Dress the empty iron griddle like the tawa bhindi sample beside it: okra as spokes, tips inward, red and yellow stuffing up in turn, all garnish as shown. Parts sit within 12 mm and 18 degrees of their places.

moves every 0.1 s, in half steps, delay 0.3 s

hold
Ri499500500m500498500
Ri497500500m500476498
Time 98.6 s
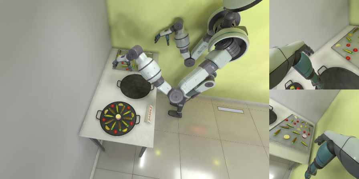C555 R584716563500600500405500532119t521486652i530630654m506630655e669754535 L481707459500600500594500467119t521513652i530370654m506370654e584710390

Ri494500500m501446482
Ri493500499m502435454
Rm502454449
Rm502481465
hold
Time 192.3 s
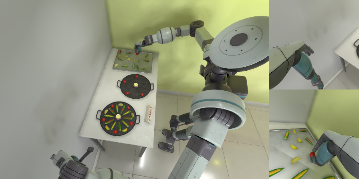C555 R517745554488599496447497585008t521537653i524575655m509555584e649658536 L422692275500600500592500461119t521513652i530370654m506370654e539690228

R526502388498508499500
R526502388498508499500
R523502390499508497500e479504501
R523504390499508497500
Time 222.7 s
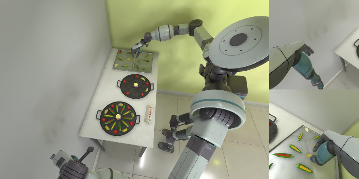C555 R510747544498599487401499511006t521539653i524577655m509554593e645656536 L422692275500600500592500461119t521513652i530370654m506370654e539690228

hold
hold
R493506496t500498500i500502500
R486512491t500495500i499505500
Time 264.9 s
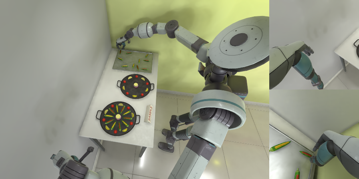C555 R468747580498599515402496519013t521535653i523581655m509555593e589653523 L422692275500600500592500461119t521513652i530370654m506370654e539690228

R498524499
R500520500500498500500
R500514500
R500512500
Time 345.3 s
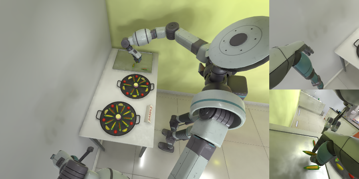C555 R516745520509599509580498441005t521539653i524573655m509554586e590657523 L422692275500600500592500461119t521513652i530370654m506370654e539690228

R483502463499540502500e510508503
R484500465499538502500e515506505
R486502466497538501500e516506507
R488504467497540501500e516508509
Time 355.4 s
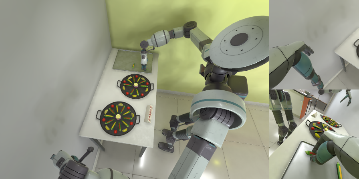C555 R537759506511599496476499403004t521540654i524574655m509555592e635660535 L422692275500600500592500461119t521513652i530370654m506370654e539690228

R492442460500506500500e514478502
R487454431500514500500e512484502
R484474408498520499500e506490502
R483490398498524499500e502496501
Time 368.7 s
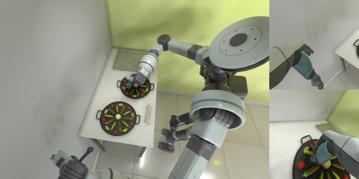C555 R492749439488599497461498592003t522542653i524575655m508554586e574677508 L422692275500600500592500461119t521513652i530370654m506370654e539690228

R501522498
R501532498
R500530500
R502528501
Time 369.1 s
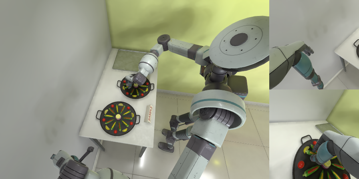C555 R492750439488599497461498592003t522542653i524575655m508554586e574677508 L422692275500600500592500461119t521513652i530370654m506370654e539690228

R502522501e501506498
R500516500499500502500e499502497
R498510499
hold
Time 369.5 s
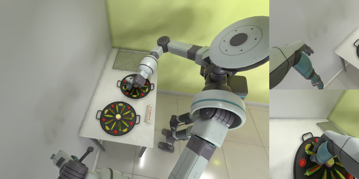C555 R493756439489599497461498592003t522542653i524575655m508554586e575681507 L422692275500600500592500461119t521513652i530370654m506370654e539690228

hold
hold
R500504500
R500500500
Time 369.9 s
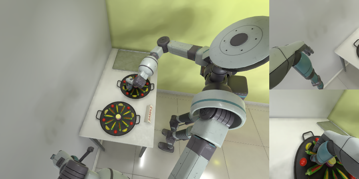C555 R493758439488599497461498592003t521542653i524576655m508554586e575681507 L422692275500600500592500461119t521513652i530370654m506370654e539690228

hold
hold
hold
Rt501503499i500497499m500500499
Rt500501500i500499500
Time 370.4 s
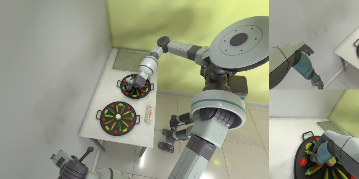C555 R493758439488599497461499592003t522542653i524576655m508554586e575681507 L422692275500600500592500461119t521513652i530370654m506370654e539690228

Rt500499500i500501500m500500501
Rm500500501
Rt500499500i500501500
Rt500499500i500501500
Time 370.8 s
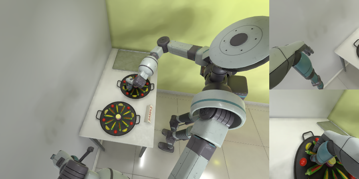C555 R493758439488599497461498592004t522541654i524576655m508554586e575681507 L422692275500600500592500461119t521513652i530370654m506370654e539690228

Rt500496500i500503500
Rt500495500i499504500
Rt500495500i499502500
hold
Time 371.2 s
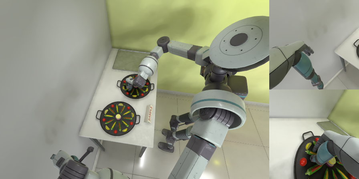C555 R493758439488599497461498592005t521540654i524578655m508554587e575681507 L422692275500600500592500461119t521513652i530370654m506370654e539690228

R500498500i500499500
R500486500
R499470502m500500501
R501446509t500501500m500500503e503470511
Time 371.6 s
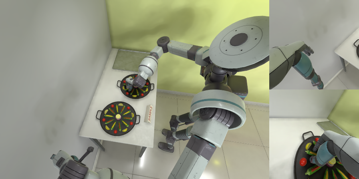C555 R493758439488599497461498592011t521535653i523580655m508554587e575681507 L422692275500600500592500461119t521513652i530370654m506370654e539690228

R506428521e510458520
R512422546m500500503e531452535
R519430571m500500503e553452549
R522446593e571456555
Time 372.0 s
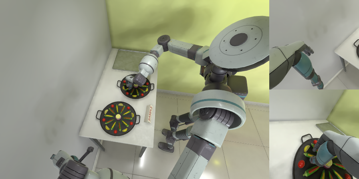C555 R493750440488599497461498592011t521535653i523580655m509554589e575679508 L422692275500600500592500461119t521513652i530370654m506370654e539690228

R523464604m500501502e581464554
R525482609e589472550
R525492611e591478544
R525496611e591480538
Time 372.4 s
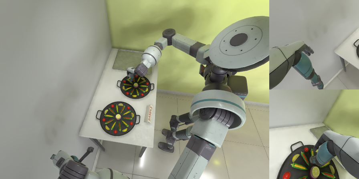C555 R496737456488599497461498592011t521536653i523580655m509554592e585669518 L422692275500600500592500460119t521513652i530370654m506370654e539690228

R527500612e588482533
R527498612e587482528
R527502610e583484523
R525500605e576484518
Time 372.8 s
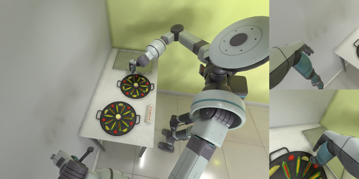C555 R501736479488599497461499592011t521536653i523580655m509555593e603664528 L422692275500600500592500461119t521513652i530370654m506370654e539690228

R523500598e569486514
R520502580e556492510
R513498563e541494505
R508502534e520496502
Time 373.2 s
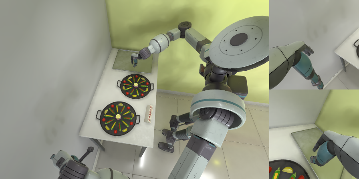C555 R506736501488599496461499592011t521536653i523580655m509555593e620660533 L422692275500600500592500461119t521513652i530370654m506370654e539690228

hold
hold
hold
R500498500
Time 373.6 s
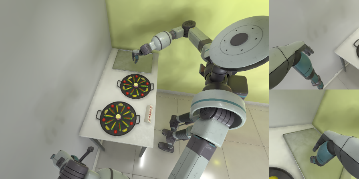C555 R508736512488599496461499592011t521536653i523580655m509555593e629658535 L422692275500600500592500461119t521513652i530370654m506370654e539690228

hold
hold
hold
R500500500
hold
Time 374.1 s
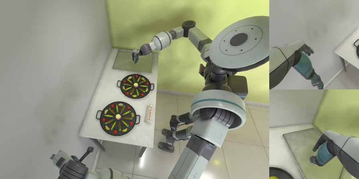C555 R508735512488599496461499592011t521536653i523580655m509555593e630658535 L422692275500600500592500461119t521513652i530370654m506370654e539690228

hold
hold
hold
hold
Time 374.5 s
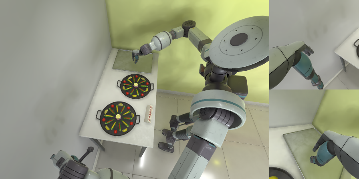C555 R508735512488599497461499592011t521536653i523580655m509555593e630658535 L422692275500600500592500461119t521513652i530370654m506370654e539690228

hold
hold
hold
hold
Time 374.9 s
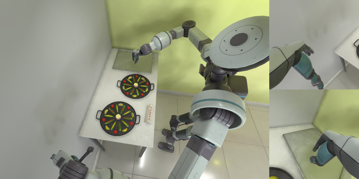C555 R508735512488599497461499592011t521536653i523580655m509555593e630658535 L422692275500600500592500461119t521513652i530370654m506370654e539690228

done
